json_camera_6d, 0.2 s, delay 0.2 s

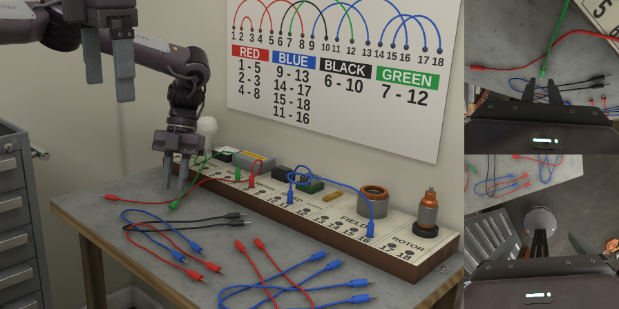R -157 -91 642, 0 94 34, 52 29 -80, 110. L -133 70 1150, -12 99 -2, 95 11 -28, 25. Base. Camera 512, 0 -94 -34
{"right": {"position": [-0.157, -0.091, 0.642], "rotation": [0.853, -0.174, 0.492, 0.522, 0.291, -0.802], "gripper": 0.110}, "left": {"position": [-0.133, 0.070, 1.150], "rotation": [0.276, 0.057, 0.959, 0.954, 0.109, -0.281], "gripper": 0.025}, "base": [0.000, 0.000, 0.000]}

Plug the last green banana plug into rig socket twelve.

{"right": {"position": [-0.157, -0.091, 0.641], "rotation": [0.853, -0.173, 0.492, 0.522, 0.291, -0.802], "gripper": 0.110}, "left": {"position": [-0.133, 0.073, 1.150], "rotation": [0.285, 0.049, 0.957, 0.951, 0.110, -0.289], "gripper": 0.025}, "base": [0.000, 0.000, 0.000]}
